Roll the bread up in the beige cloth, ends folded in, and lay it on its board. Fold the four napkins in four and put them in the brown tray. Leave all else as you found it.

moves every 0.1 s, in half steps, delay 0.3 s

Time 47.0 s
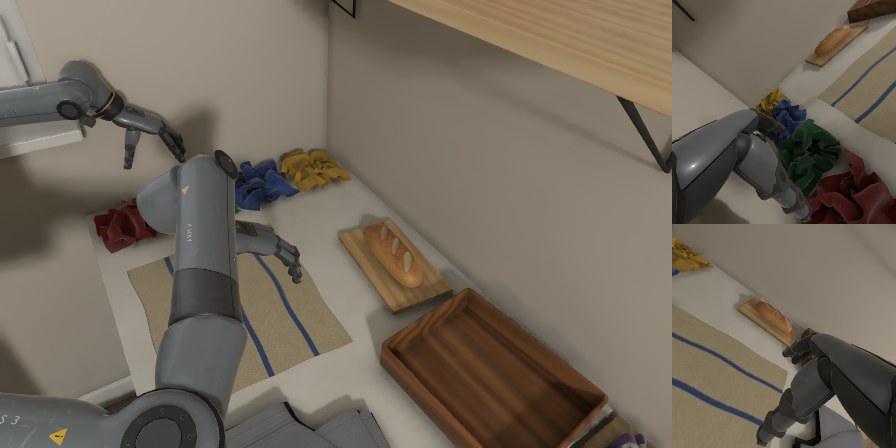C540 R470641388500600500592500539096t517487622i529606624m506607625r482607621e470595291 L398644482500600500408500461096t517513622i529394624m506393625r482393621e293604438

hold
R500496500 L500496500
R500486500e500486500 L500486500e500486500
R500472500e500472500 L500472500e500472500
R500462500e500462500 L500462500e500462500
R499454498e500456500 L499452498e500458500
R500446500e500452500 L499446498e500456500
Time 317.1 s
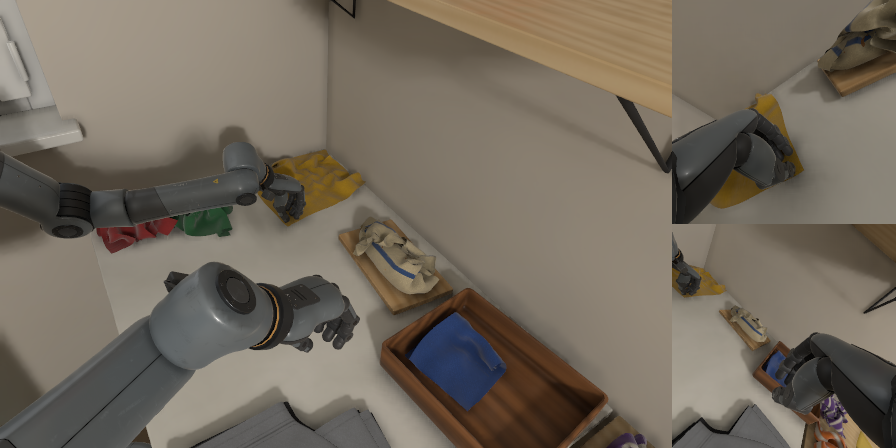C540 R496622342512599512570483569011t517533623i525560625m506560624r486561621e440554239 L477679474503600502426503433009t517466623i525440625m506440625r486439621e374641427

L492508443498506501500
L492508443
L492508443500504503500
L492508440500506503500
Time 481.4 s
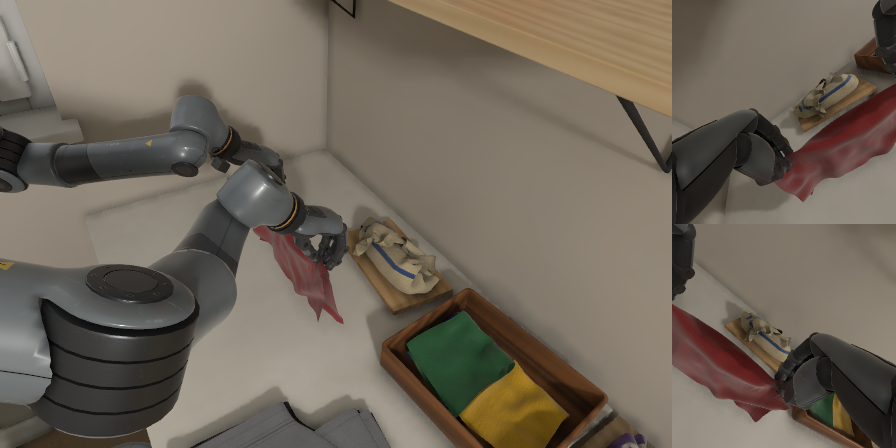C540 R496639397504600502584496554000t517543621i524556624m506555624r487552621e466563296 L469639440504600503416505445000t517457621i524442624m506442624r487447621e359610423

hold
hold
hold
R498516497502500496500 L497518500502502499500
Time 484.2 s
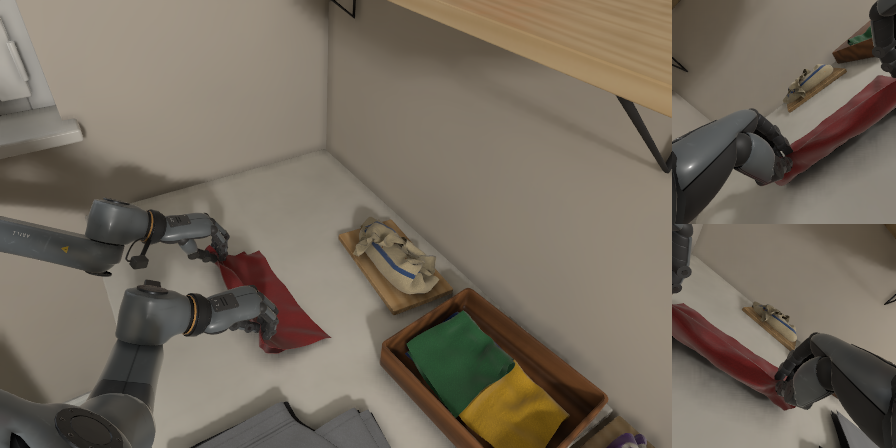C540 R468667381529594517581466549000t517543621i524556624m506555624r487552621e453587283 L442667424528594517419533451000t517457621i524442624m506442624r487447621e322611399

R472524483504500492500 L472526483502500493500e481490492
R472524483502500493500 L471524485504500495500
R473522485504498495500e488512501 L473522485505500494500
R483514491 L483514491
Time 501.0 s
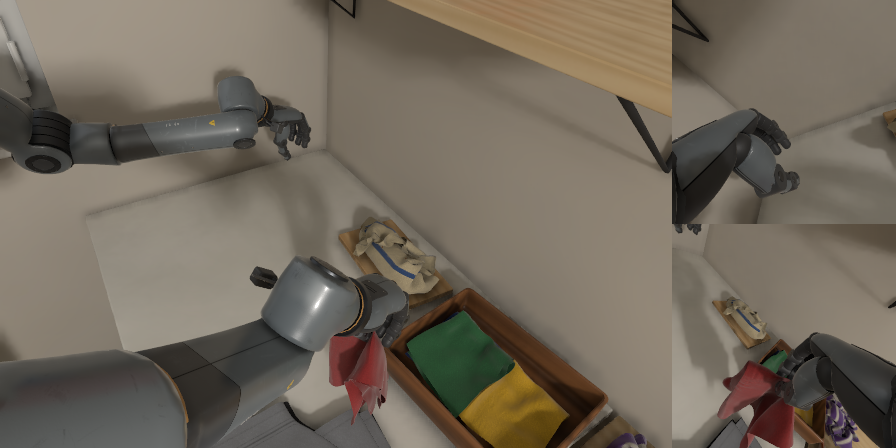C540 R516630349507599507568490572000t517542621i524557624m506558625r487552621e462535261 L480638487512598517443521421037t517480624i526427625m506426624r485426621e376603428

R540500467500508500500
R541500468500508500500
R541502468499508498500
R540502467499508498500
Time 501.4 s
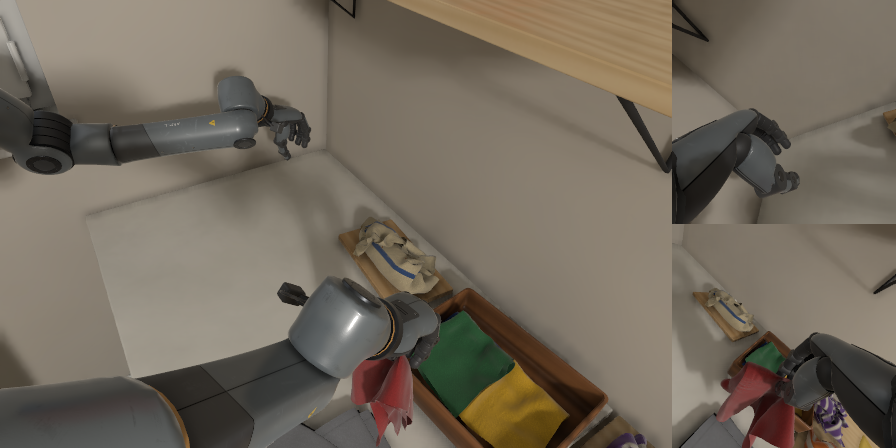C540 R525630342508599507573489568000t517542621i524557624m506558625r487552621e461536259 L480638487512598517443521421037t517480624i526427625m506426624r485426621e376604429

R540500467502506499500
R540500467502506499500
R540502467502508499500
R540502467500508500500
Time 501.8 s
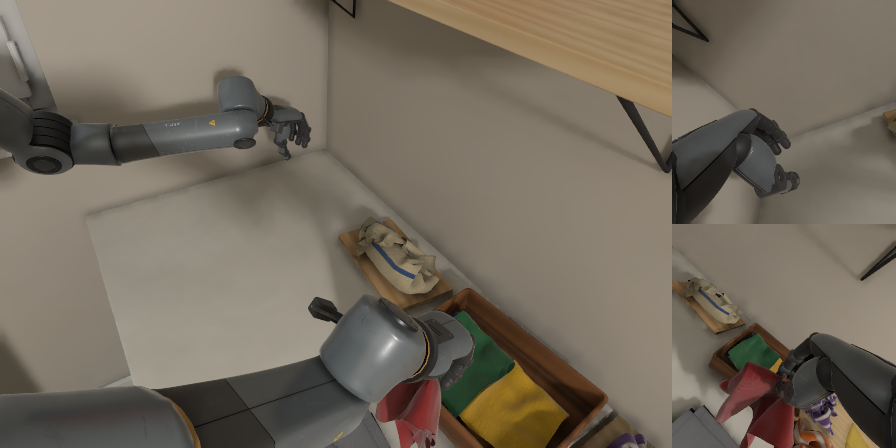C540 R534630335509599507576489563000t517542621i524557624m506558625r487552621e462536260 L480638487512598517443521421037t517480624i526427625m506426624r485426621e376604429

R539500468499508498500
R524498482
hold
R500498500500500500500
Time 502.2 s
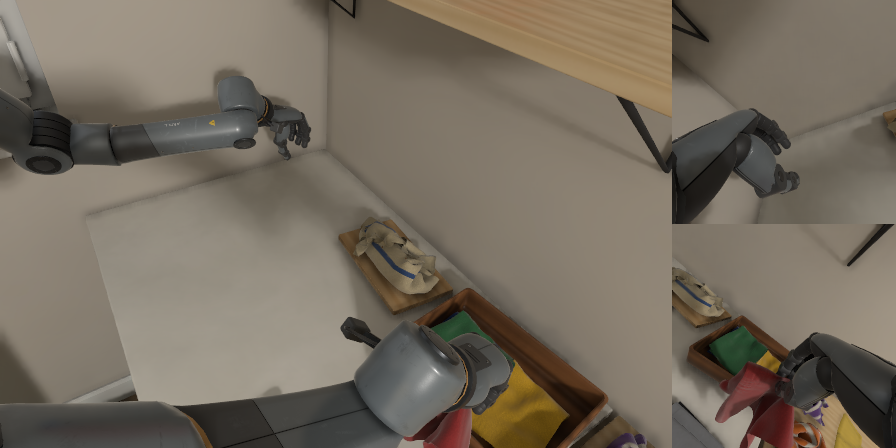C540 R543631328509599507580488559000t517542621i524557624m506558625r487552621e462537261 L480637487512598517443521421037t517480624i526427625m506426624r485426621e376604429

hold
hold
hold
hold
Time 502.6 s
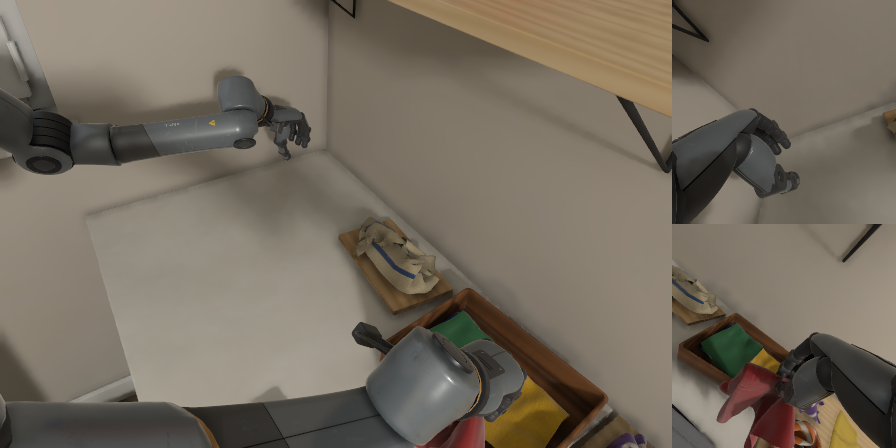C540 R545631326510599507580488558000t517542621i524557624m506558625r487552621e462537261 L480637487512598517443521421037t517480624i526427625m506426624r485426621e376604429

hold
hold
hold
hold
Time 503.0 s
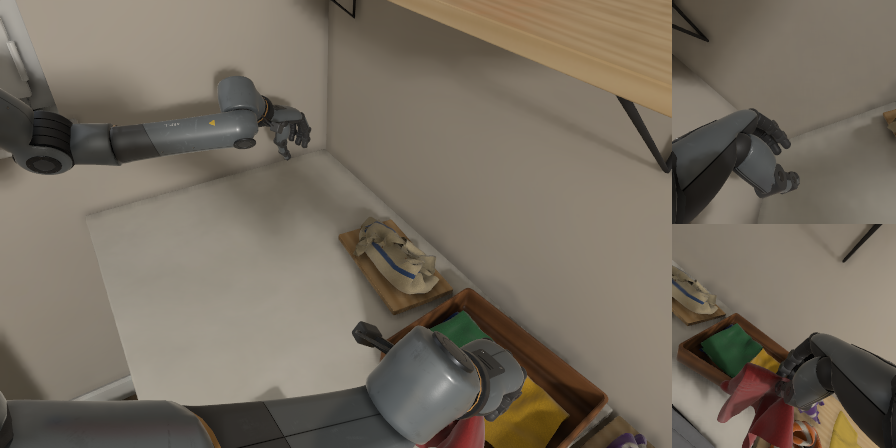C540 R545631326510599507580488558000t517542621i524557624m506558625r487552621e462537262 L480638487512598517443521421037t517480624i526427625m506426624r485426621e376604429

hold
hold
hold
hold
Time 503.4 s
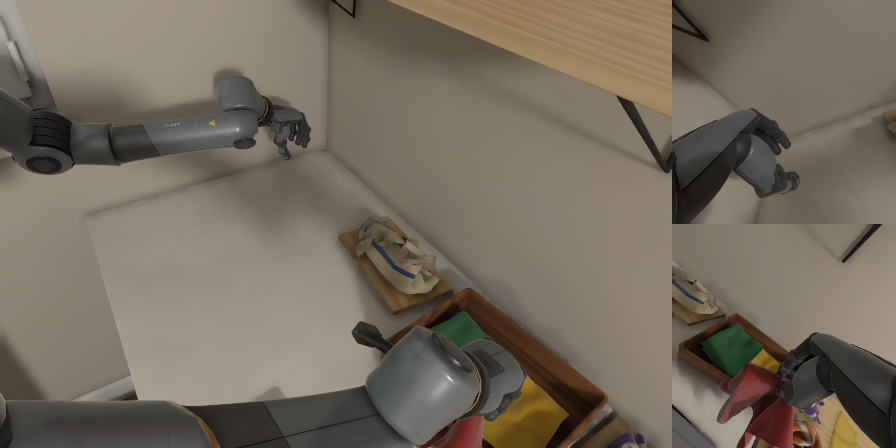C540 R545631326510599507580488558000t517542621i524557624m506558625r487552621e462537262 L480638487512598517443521421037t517480624i526427625m506426624r485426621e376604429

hold
hold
hold
hold
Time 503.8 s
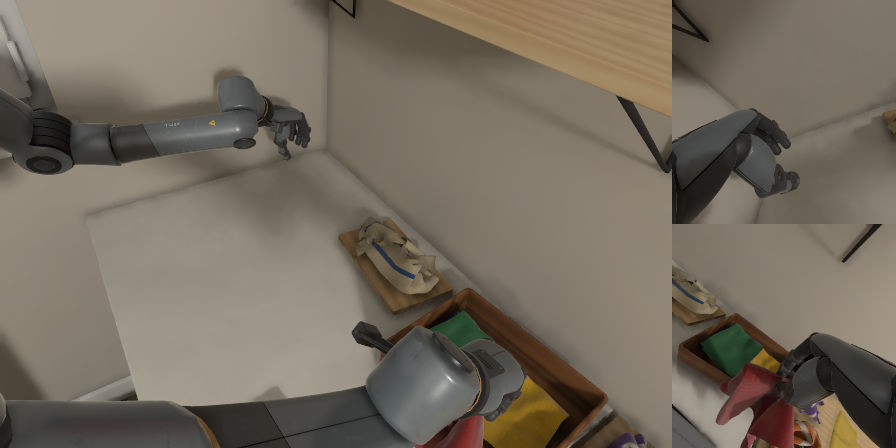C540 R545631326510599507580488558000t517542621i524557624m506558625r487552621e462537262 L480637487512598517443521421037t517480624i526427625m506426624r485426621e376604429

hold
hold
hold
hold
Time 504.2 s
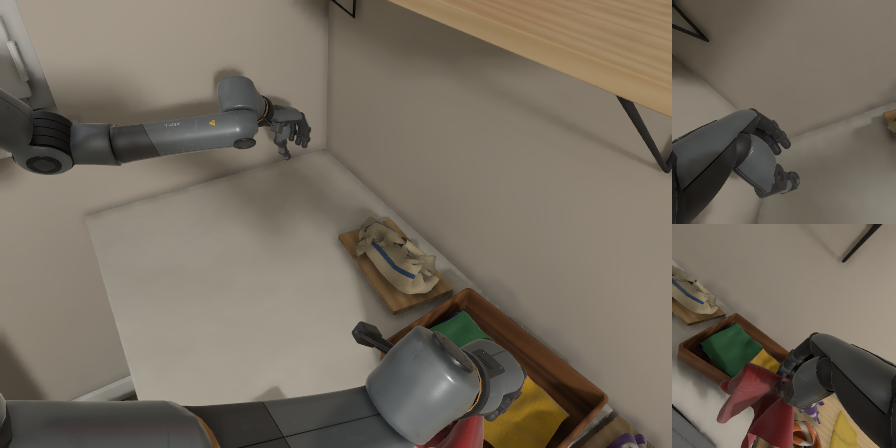C540 R545631326510599507580488558000t517542621i524557624m506558625r487552621e462537262 L480638487512598517443521421037t517480624i526427625m506426624r485426621e376604429

hold
hold
hold
hold
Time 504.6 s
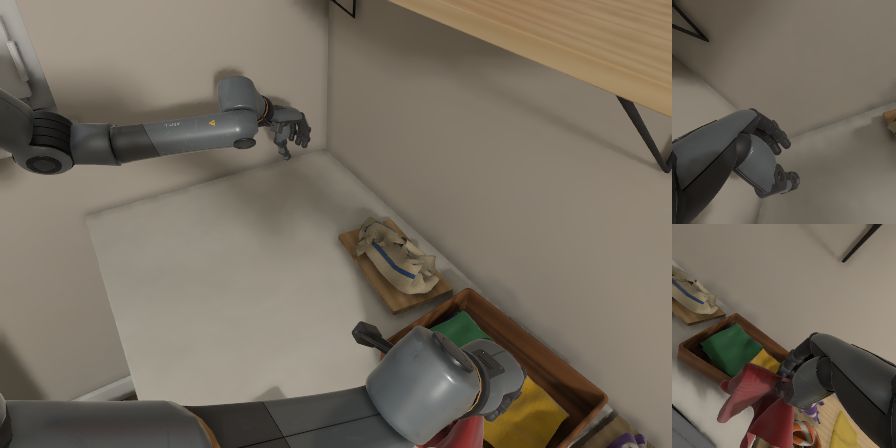C540 R545631326510599507580488558000t517542621i524557624m506558625r487552621e462537262 L480638487512598517443521421037t517480624i526427625m506426624r485426621e376604429

Re498508494
R500500500
R499502498e495520486
Re492528483
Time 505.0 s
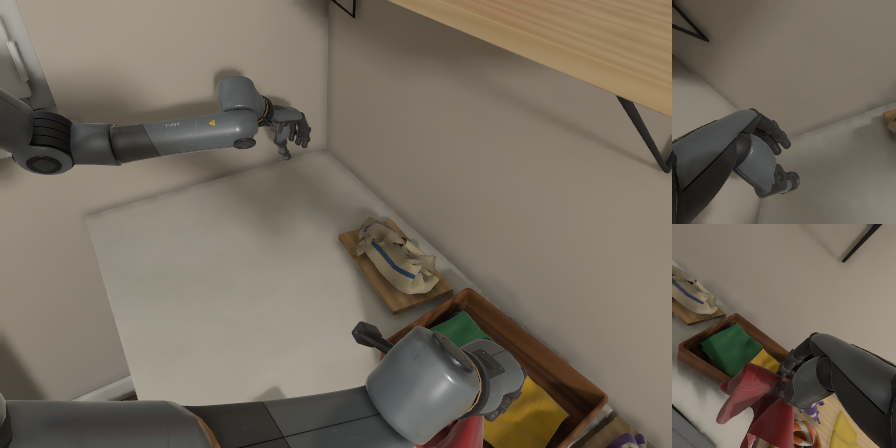C540 R545630326510599507580488558000t517542621i524557624m506558625r487552621e462537262 L480637487512598517443521421037t517480624i526427625m506426624r485426621e376604429

Re489528483
Re491530484
Re487532483
R499500498e488538484
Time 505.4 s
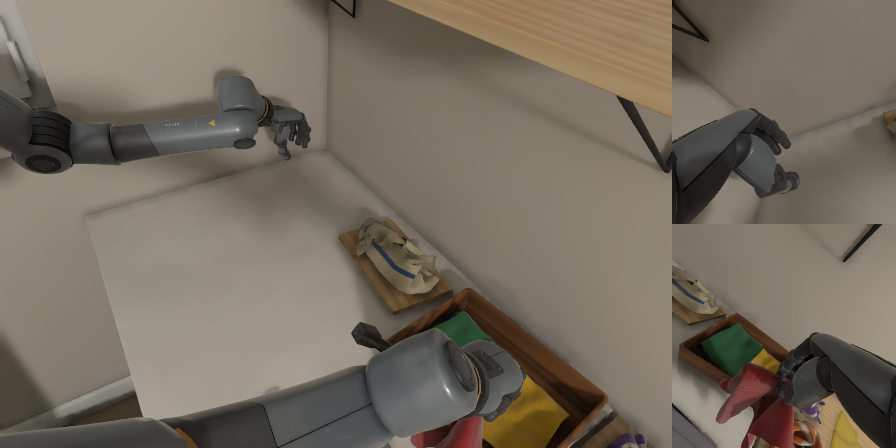C540 R545631326510599507580488558000t517542621i524557624m506558625r487552621e461541259 L480638487512598517443521421037t517480624i526427625m506426624r485426621e376603428

Re493528490
hold
hold
hold
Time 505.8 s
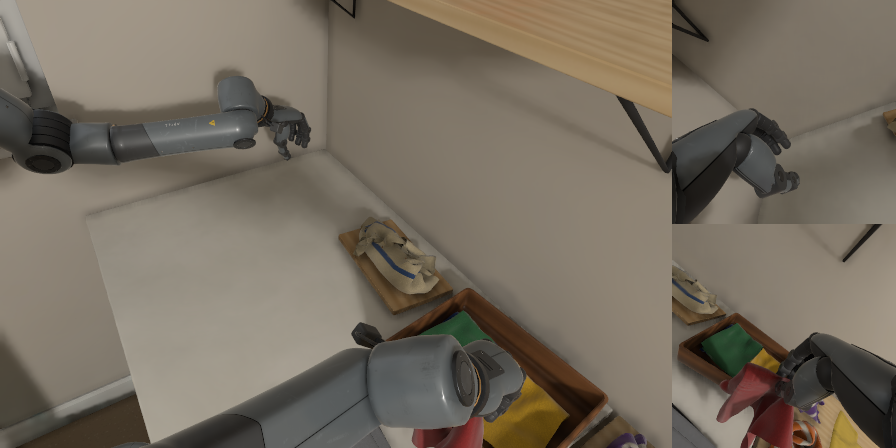C540 R545631326510599507580488558000t517542621i524557624m506558625r487552621e459548255 L480638487512598517443521421037t517480624i526427625m506426624r485426621e376603428

hold
hold
hold
L500498500
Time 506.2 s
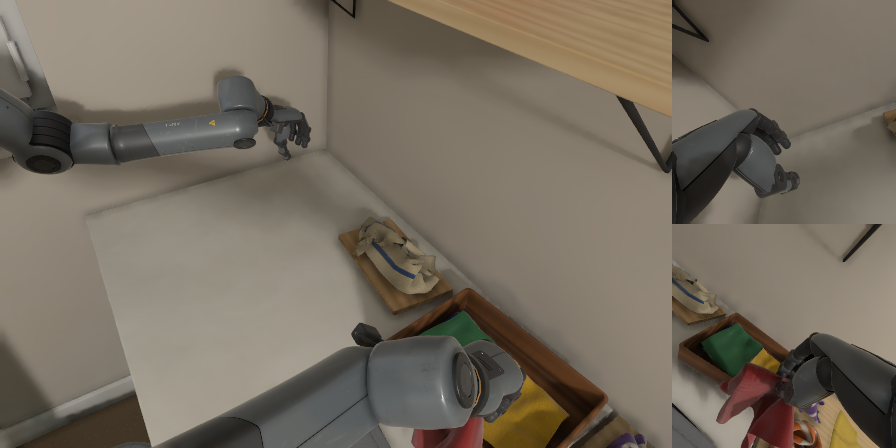C540 R545631326510599507580488558000t517542621i524557624m506558625r487552621e458549255 L480638487512598517443521421037t517480624i526427625m506426624r485426621e376604429

R500498500e499502498 Le500508503
Re499504496 Le501514504
Re499506496 Le501516504
Re499506496 Le502516503
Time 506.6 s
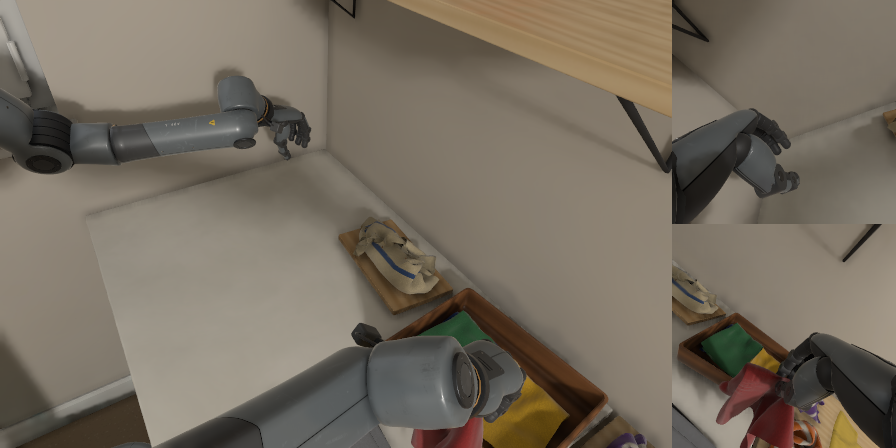C540 R545631326510599507580488558000t517542621i524557624m506558625r487552621e458549255 L480637487512598517443521421037t517480624i526427625m506426624r485426621e376604429

Re499508496 Le502520503
Re498510494 Le502522503
Re498510494 Le504524505
R498498501e498512494 L500498500e504526505
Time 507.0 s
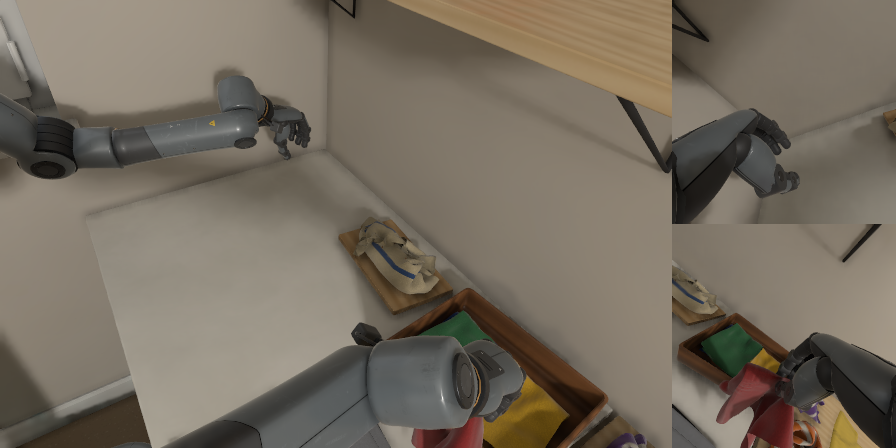C540 R545631326510599507580488558000t517542621i524557624m506558625r487552621e458551254 L480637487512598517443521421037t517480624i526427625m506426624r485426621e376607429

Re496514495 Le505530506
Re496516495 Le505532506
Re496518495 Le506532508
Re495518494 Le508532507
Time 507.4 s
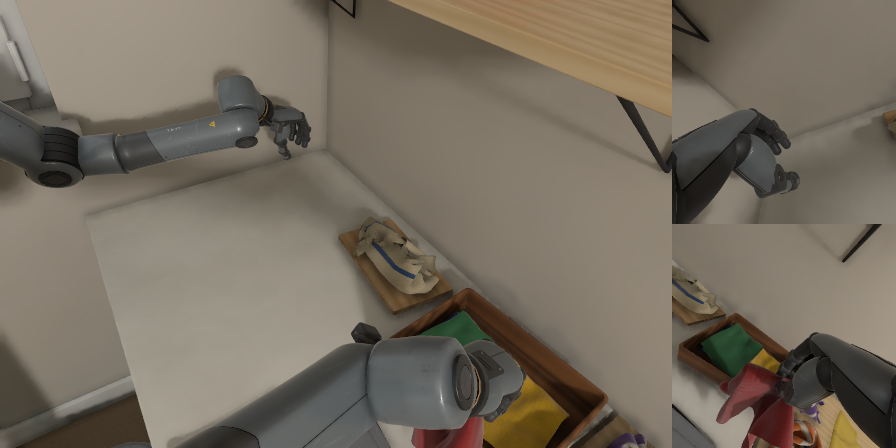C540 R545630326510599507580488558000t517542621i524557624m506558625r487552621e458553253 L480637487512598517443521421037t517480624i526427625m506426624r485426621e376612430

Re496520495 Le508532507
R500498500e496520495 Le509532508
Re495522496 Le510532507
R498498501501500502500e495522496 Le510532507
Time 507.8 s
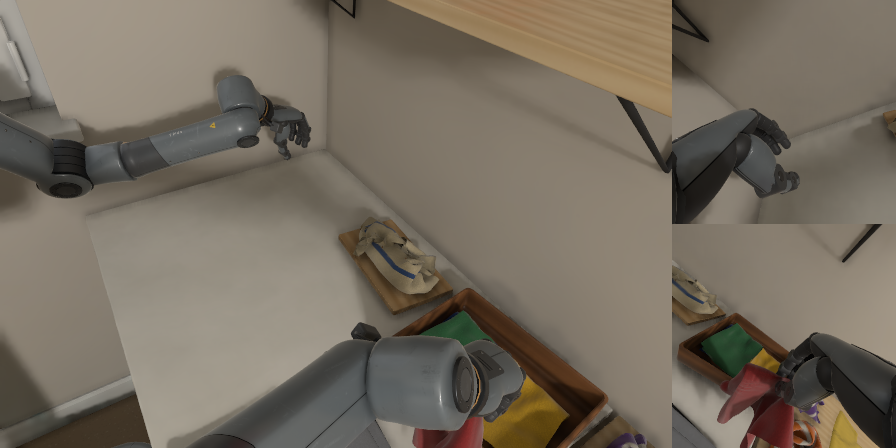C540 R545631326510599507580488558000t517542621i524557624m506558625r487552621e457557252 L480637487512598517443521421037t517480624i526427625m506426624r485426621e378619432

Re495522496 Le510530507
Re495524496 Le510530507
Re495526496 Le510530507
Re495526496 Le513530507
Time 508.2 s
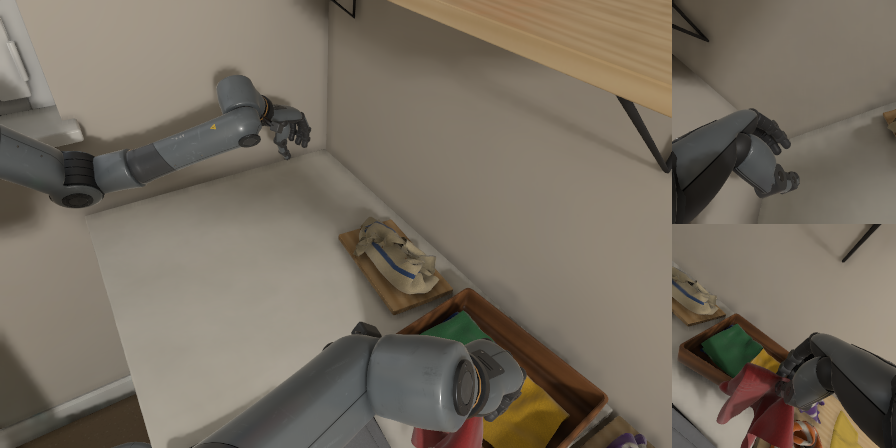C540 R545630326510599507580488558000t517542621i524557624m506558625r487552621e455563250 L480637487513598517443521421037t517480624i526427625m506426624r485426621e380628434

Re495526496 L500498500e513528507
Re496526498 Le513528507
Re496526498 Le513528507
Re496528498 Le513528507
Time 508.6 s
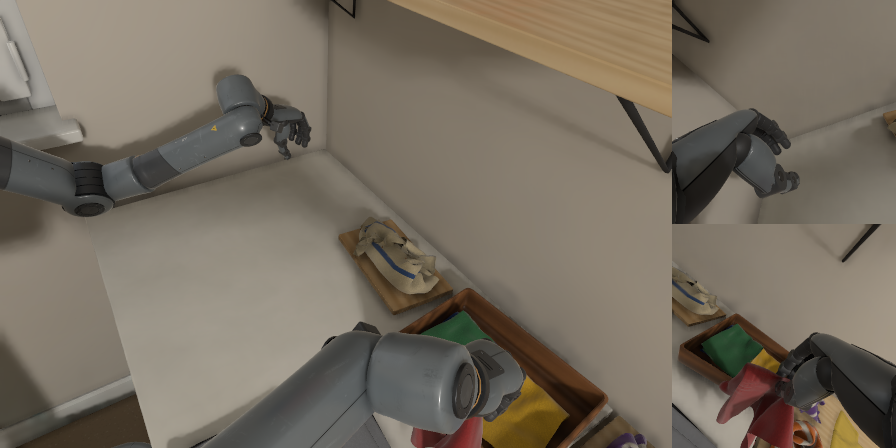C540 R545630326510599507580488558000t517542621i524557624m506558625r487552621e454567250 L480637487512598517443521421037t517480624i526427625m506426624r485426621e382633435

R499500498e496528498 Le514526509
Re496528498 Le514526509
Re497530500 Le516526508
Re498532501 Le516526508
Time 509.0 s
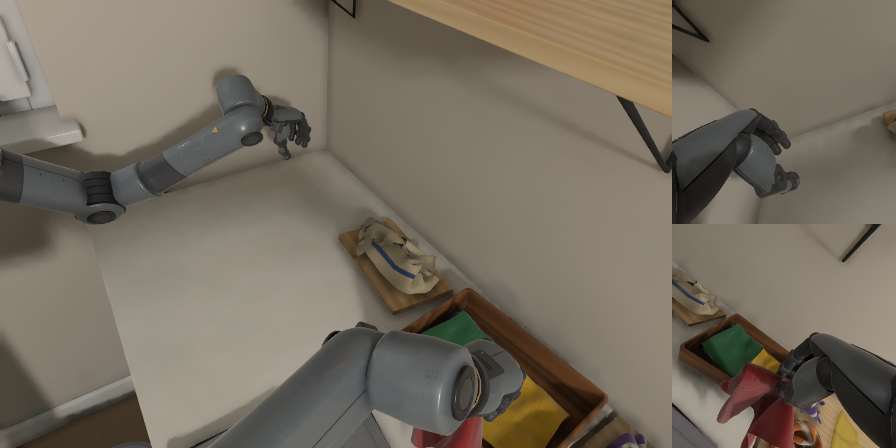C540 R545630326510599507580488558000t517542621i524557624m506558625r487552621e453573249 L480637487513598517443521421037t517480624i526427625m506426624r485426621e385639436

R500500500e498530501 Le515524506
Re498526501 Le512520506
R500500500e498522501 L499500498e509516506
Re498518501 Le508514504
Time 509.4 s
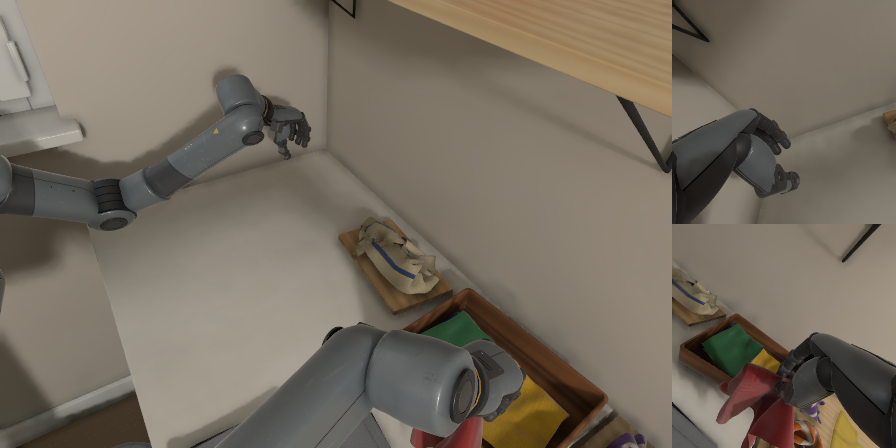C540 R545631326510599507580488558000t517542621i524557624m506558625r487552621e453581249 L480637487512598517443521420037t517480624i526427625m506426624r485426621e389646439

Re498516501 Le508512504
Re498516501 Le508510504
hold
Re500510500 L500502500e504506502
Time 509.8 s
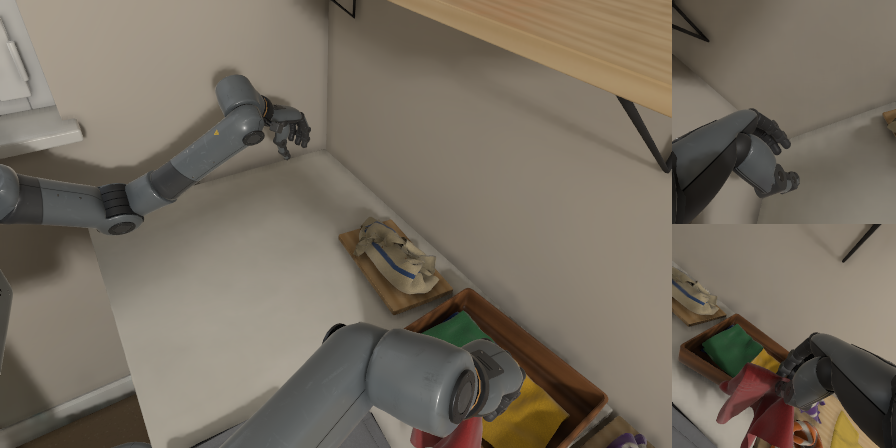C540 R545630326510599507580488558000t517542621i524557624m506558625r487552621e452585249 L480637487512598517443521420037t517480624i526427625m506426624r485426621e391649439

Le504506502
hold
hold
hold
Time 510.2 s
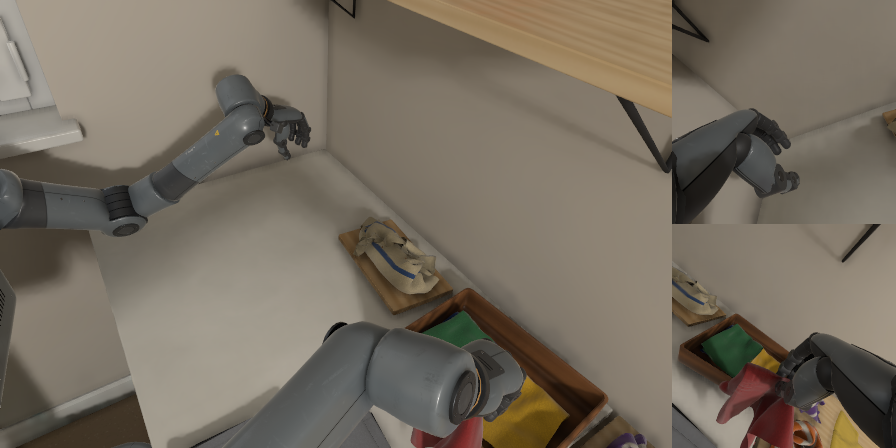C540 R545631326510599507580488558000t517542621i524557624m506558625r487552621e452587249 L480638487512598517443521420037t517480624i526427625m506426624r485426621e392651440

hold
hold
R498512494498500504500
R497524487493500508500 L500500500
R501528484493500510500
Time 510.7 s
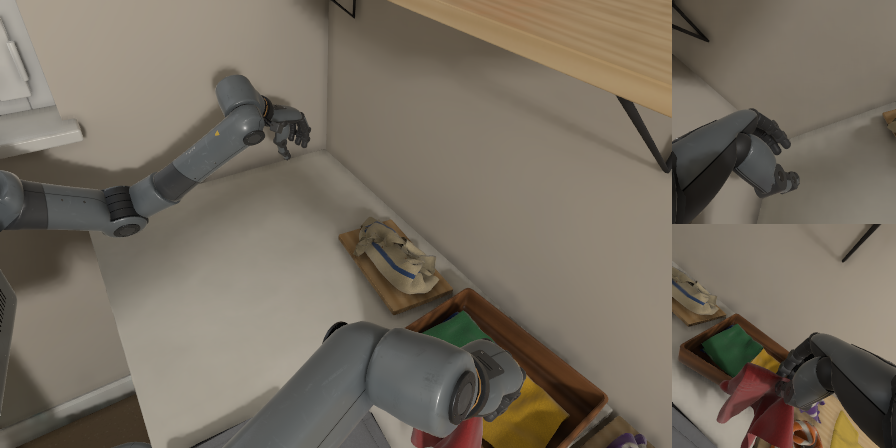C540 R545630326510599507580488558000t517542621i524557624m506558625r487552621e452588250 L480637487512598517443521420037t517480624i526427625m506426624r485426621e392651440

R503526488494500509500
R504528492495500506500
R502528496
R506528498498500504500
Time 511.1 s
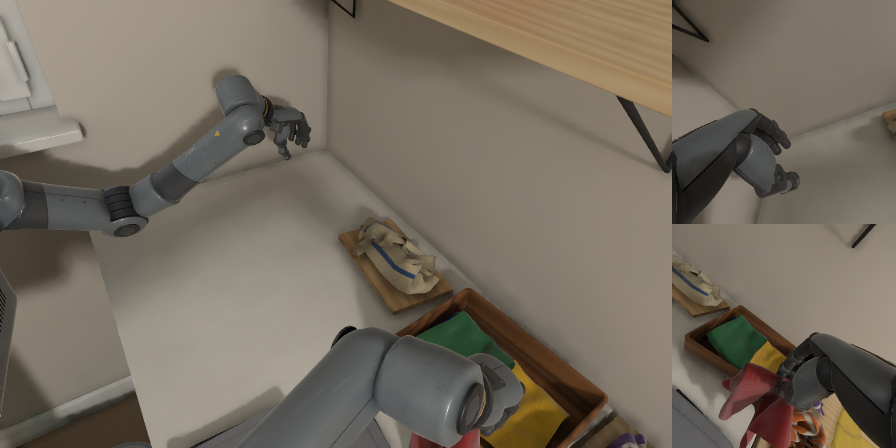C540 R545635323504600503581495558000t517542621i524557624m506558625r487552621e453589250 L480637487512598517443521420037t517480624i526427625m506426624r485426621e392651440

R508526501498500504500
R510524507
R516520511
R517516515
